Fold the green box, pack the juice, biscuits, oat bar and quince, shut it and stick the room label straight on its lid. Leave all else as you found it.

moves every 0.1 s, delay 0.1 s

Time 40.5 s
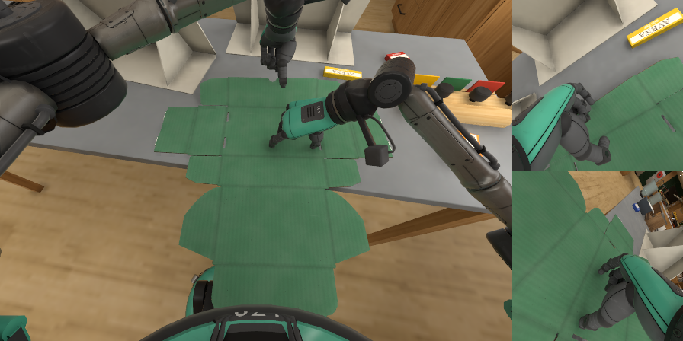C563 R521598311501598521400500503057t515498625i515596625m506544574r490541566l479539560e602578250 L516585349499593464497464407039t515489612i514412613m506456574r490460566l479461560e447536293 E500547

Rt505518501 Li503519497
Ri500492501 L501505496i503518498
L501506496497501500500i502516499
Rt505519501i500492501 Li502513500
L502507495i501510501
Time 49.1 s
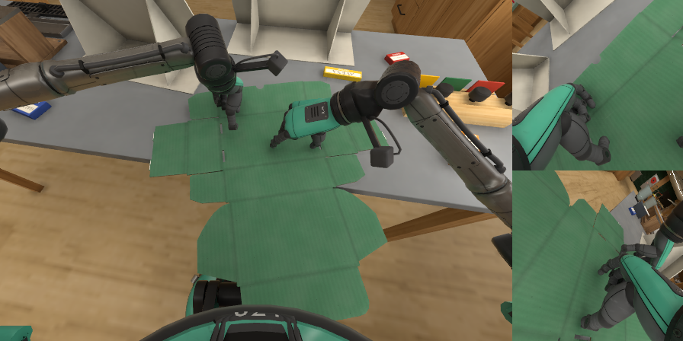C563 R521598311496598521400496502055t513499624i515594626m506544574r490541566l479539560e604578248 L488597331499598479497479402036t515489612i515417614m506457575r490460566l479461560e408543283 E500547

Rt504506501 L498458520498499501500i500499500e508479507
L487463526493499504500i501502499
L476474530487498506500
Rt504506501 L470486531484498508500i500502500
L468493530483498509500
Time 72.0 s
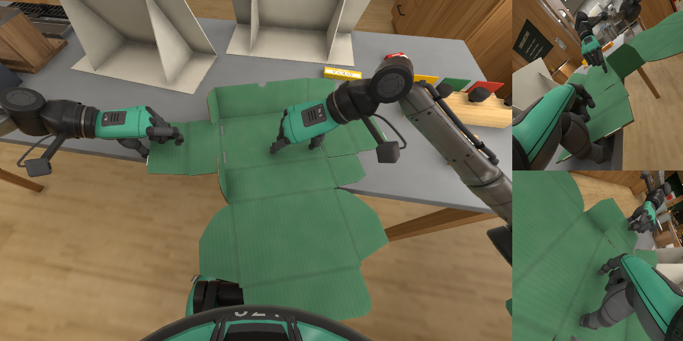C563 R521599309497598522401500486054t515500624i515594625m506544574r490541566l479539560e603577251 L451596307541591506410542486029t516483607i516422608m506456574r490460566l479461560e372538234 E500547

L505491503494503500500t500501500i501505500
Ri505498502 L505491504493503500500t500501500i501505500
L506492504492503501500t500501500i501505500e503499514
L506493503492503503500i501505500
Rt503506501 L505493503493503503500i500505500
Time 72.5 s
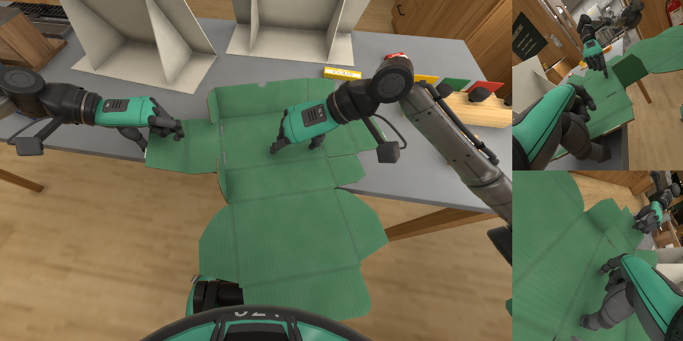C563 R521598309497598522401500486054t515500624i515594625m506544574r490541566l479539560e603577251 L454591307540592494409538486026t516484607i517430608m506456574r490460566l479461560e373538240 E500547

L505495503492502504500i500505500
Ri505499501 L504496503492502504500i500505500
L504497503492502504500i501505500
L502499502493502504500i501505500
L501500502495502504500i501505500
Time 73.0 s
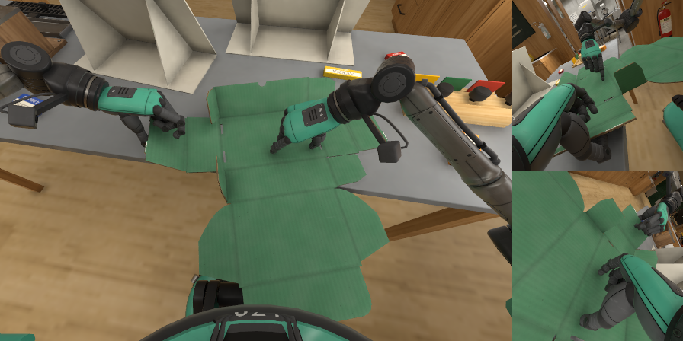C563 R521598309497598522401500486053t515500624i515594626m506544574r490541566l479539560e603577251 L455588307532593480406530485022t516484607i518437608m506457574r490460566l479461560e375538246 E500547

Rt503506502 L499502502497501503500i500505500
L499502502i500505500
L498503501i500505500
Ri505500501 L497503501i501506500
Ri505500500 L497502502499500500500i501506499
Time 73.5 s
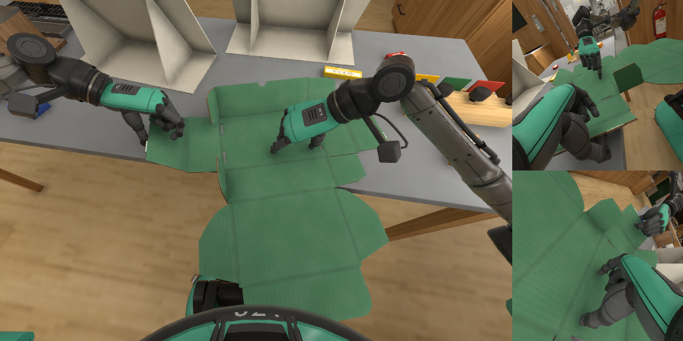C563 R521598309497598522401500486053t515501625i515594626m506544574r490541566l479539560e603577251 L455589307529593477405526485018t516484607i518444609m506457574r490460566l479461560e376538247 E500547

L498501505t500498499i500502498
Rt504505500 L499501507t501492499i501504496m500500498r500500498l500500498
Rt504504500 Lt501487498i502508494m501500497r500500497l500500497
Ri505501501 Lt501485496i502510493m500500497r500500497l501500497
Lm500500497r500500497l501499497
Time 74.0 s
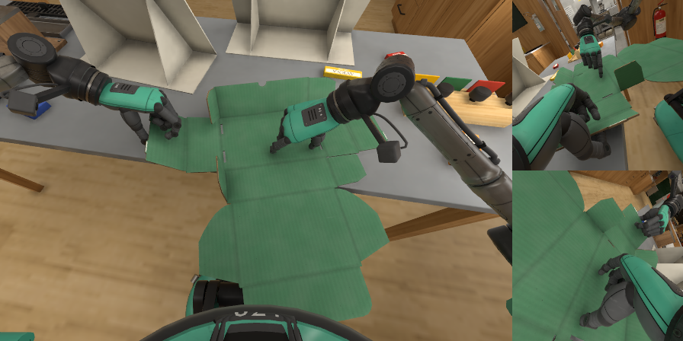C563 R521598309497598522401500486053t515500625i515594625m506544574r490541566l479539560e603577251 L454589308529593476405526485004t517474606i520453603m506457571r490460564l479461558e376538248 E500547

Rt503503500 Lt501486495i502511496m500500497r500500497
Lm500500497r500500497l500500498
Li502512494m500500497r500500497l500500498
Rt503502500 Lt502488492i503513491m500500497l500500498
Li503513490m500500497r500499497l500499498
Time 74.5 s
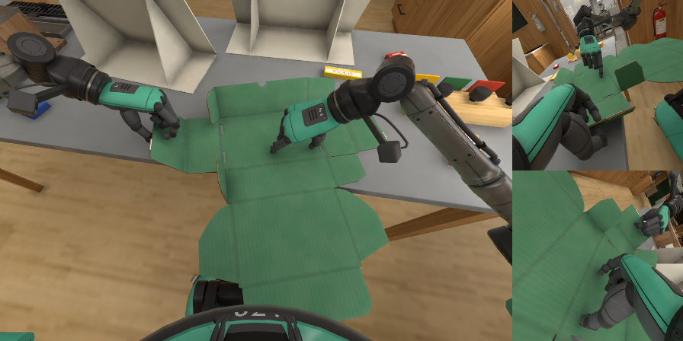C563 R521598309497598522401500486053t515500624i515594626m506544574r490541566l479539560e603577251 L454589308529593476405526485000t517468608i520453606m506456567r490460560l479460554e376538248 E500547

Ri505502500 L504494502499500504500m500500497l500499498
Rt503502501 L510481503498500509500
L517471504498500513500m500499498r500499498l500499499
L523470505498499514500
L527473506497499514500
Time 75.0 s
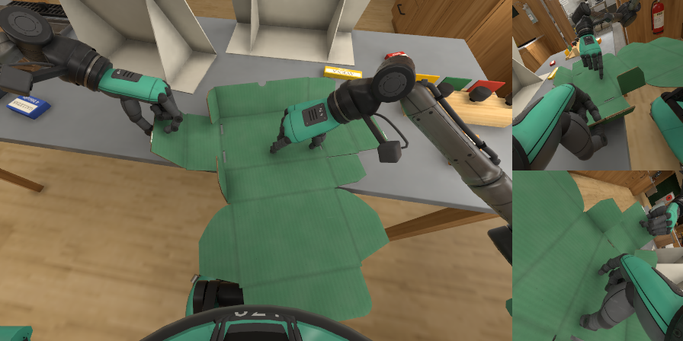C563 R521598309497598522401500486054t515500624i515594625m506544574r490541566l479539560e603577251 L458581308517595475402513485000t517468608i520453606m506456563r490458558l478459552e379536254 E500547

L530477506497500514500i503513489m500499500r500499498
L533482507497500514500e523485535
Ri505503501 L535486507498499514500e527483535
L537490507498499514500e531484535
L538495507498499513500e535486534
